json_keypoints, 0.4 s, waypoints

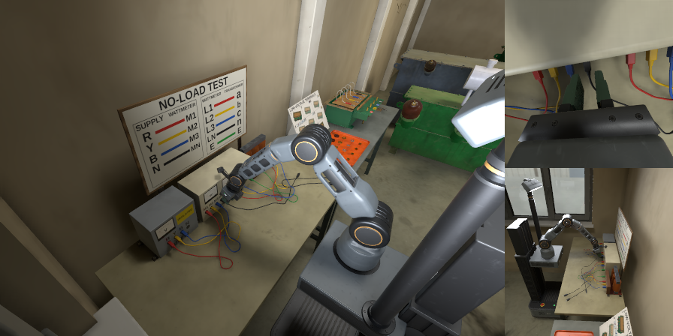R 609 62 86, 38 0 -93, -1 -100 0, 22. Base. Camera 67 616 872, 47 -63 -62, -79 -61 2
{"arm": {"points": [564.0, 62.1, 197.5, 609.7, 82.5, 86.5, 609.2, 40.7, 86.4]}, "base": [0.0, 0.0, 0.000]}

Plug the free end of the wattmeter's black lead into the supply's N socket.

{"arm": {"points": [516.9, -46.0, 214.9, 567.3, -45.0, 104.0, 550.2, -83.1, 103.8]}}
